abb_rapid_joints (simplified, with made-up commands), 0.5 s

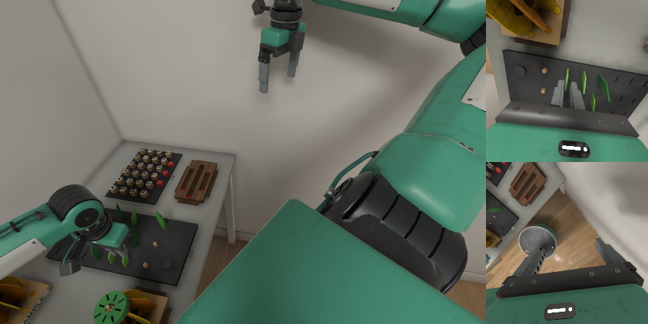R joints 15 111 -1 110 114 -97 19, 410 -527 403, 0 0 -100, 0 -100 0, 110. L joints 76 17 -94 100 76 -85 -154, 509 -18 78, 0 0 -100, 85 53 0, 13. Torso joints 687. Base. Camera 109 -62 654, 47 -52 -71, -74 -67 0
T_ROB_R: MoveAbsJ [15.1,110.6,-0.8,110.1,114.0,-96.6,18.6], v10, fine, tool0;
T_ROB_R: g_MoveTo 110.0;
T_ROB_L: MoveAbsJ [76.4,16.9,-93.9,99.6,75.6,-84.5,-154.2], v10, fine, tool0;
T_ROB_L: g_MoveTo 12.9;
Set_torso [687.3];
Set_base [0.0,0.0,0.0];

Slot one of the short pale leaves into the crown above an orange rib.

T_ROB_L: MoveAbsJ [73.7,16.5,-95.7,97.7,72.9,-82.1,-154.8], v80, fine, tool0;
